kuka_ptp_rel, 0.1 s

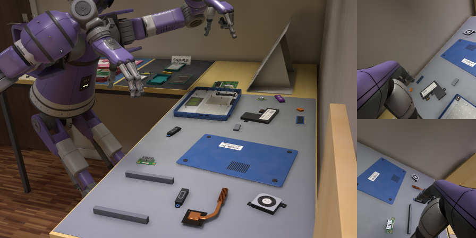R joints 119 58 -57 119 -109 97 -126, 514 -215 220, 0 0 -100, 100 0 0, 96, tips 15 -12 123, 21 106 124, 4 106 125, -13 107 122. L joints 134 59 -63 107 78 -97 45, 528 249 288, 0 0 -100, -100 0 0, 71, tips 15 12 123, 16 -105 124, 6 -44 79, -10 -40 70. Torso joints 313. Base. Camera 1210 -835 514, -59 71 -39, 78 62 -5

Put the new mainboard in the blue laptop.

L: GRIP(71.3)
L: SET_index({index_x -0.1, index_y 1.7, index_z -0.2})
L: SET_middle({middle_x -0.6, middle_y -0.5, middle_z -1.8})
L: SET_ring({ring_x 0.2, ring_y 0.3, ring_z -1.0})
